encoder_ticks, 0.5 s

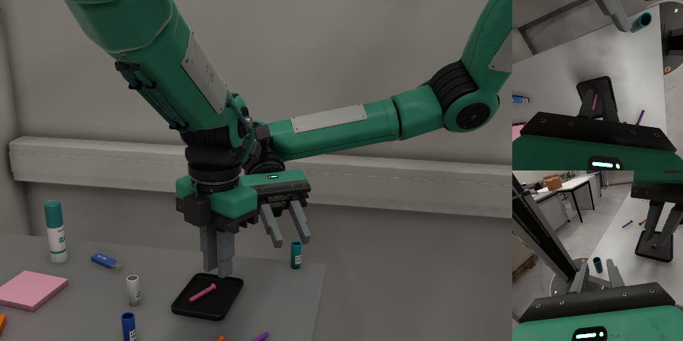R joints 21 19 -36 71 91 -98 75, 439 -82 42, -57 71 -42, 78 62 -1, 34. L joints 78 15 -124 90 -105 53 -25, 505 39 42, 0 -2 -100, -94 33 -1, 17. Torso joints 857. Camera 185 693 438, 35 -87 -33, -93 -37 0
2288,2270,1640,2856,3079,936,2899,34,2934,2216,639,3076,851,2650,1761,17,857

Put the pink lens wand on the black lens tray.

2315,2302,1667,2898,3115,890,2946,34,2996,2244,666,3151,883,2696,1771,17,857
